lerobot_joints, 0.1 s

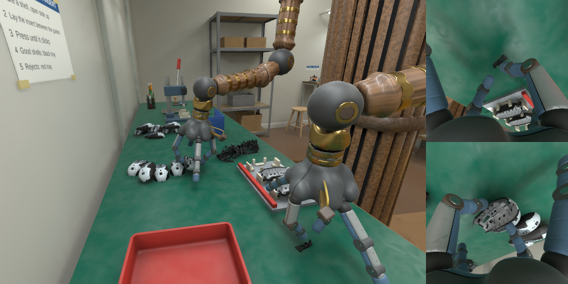R joints 7 0 -29 84 -11 -78 29, 546 -102 49, 18 -12 -98, 98 -7 19, 57, tips 0 -38 178, 134 0 168, 0 39 178, -131 0 169. L joints -58 -34 42 102 28 -78 -156, 351 337 52, -6 -7 -100, 99 16 -7, 23, tips 0 22 179, 146 0 157, 0 -21 179, -146 0 157. Torso joints 627. Camera 651 645 401, -23 -91 -35, -97 25 -1
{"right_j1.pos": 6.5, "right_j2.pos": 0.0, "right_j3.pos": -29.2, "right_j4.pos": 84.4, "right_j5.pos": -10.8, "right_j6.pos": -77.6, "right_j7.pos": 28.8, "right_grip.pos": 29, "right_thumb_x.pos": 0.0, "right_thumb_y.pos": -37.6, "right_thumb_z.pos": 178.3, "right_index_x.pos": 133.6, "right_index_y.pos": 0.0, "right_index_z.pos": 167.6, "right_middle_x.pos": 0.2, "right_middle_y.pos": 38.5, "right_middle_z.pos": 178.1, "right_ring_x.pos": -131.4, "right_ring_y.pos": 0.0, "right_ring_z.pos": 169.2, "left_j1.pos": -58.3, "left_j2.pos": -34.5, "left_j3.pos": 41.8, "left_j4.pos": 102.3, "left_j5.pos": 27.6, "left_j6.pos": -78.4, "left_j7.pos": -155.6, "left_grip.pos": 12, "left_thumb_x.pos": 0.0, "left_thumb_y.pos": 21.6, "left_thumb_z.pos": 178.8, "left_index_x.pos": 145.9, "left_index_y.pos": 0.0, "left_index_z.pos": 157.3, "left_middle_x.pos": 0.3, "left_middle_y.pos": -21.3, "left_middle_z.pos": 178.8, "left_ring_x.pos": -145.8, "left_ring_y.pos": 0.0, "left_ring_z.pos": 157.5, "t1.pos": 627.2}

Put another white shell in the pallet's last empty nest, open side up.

{"right_j1.pos": 6.6, "right_j2.pos": -1.2, "right_j3.pos": -28.9, "right_j4.pos": 88.5, "right_j5.pos": -11.3, "right_j6.pos": -80.6, "right_j7.pos": 28.0, "right_grip.pos": 21, "right_thumb_x.pos": 0.0, "right_thumb_y.pos": -30.3, "right_thumb_z.pos": 175.5, "right_index_x.pos": 125.6, "right_index_y.pos": 0.0, "right_index_z.pos": 172.6, "right_middle_x.pos": 0.2, "right_middle_y.pos": 28.4, "right_middle_z.pos": 174.4, "right_ring_x.pos": -125.5, "right_ring_y.pos": 0.0, "right_ring_z.pos": 173.2, "left_j1.pos": -58.3, "left_j2.pos": -34.5, "left_j3.pos": 41.8, "left_j4.pos": 102.3, "left_j5.pos": 27.5, "left_j6.pos": -78.4, "left_j7.pos": -155.6, "left_grip.pos": 12, "left_thumb_x.pos": 0.0, "left_thumb_y.pos": 21.7, "left_thumb_z.pos": 178.8, "left_index_x.pos": 145.9, "left_index_y.pos": 0.0, "left_index_z.pos": 157.2, "left_middle_x.pos": 0.3, "left_middle_y.pos": -21.6, "left_middle_z.pos": 179.0, "left_ring_x.pos": -145.9, "left_ring_y.pos": 0.0, "left_ring_z.pos": 157.4, "t1.pos": 627.3}
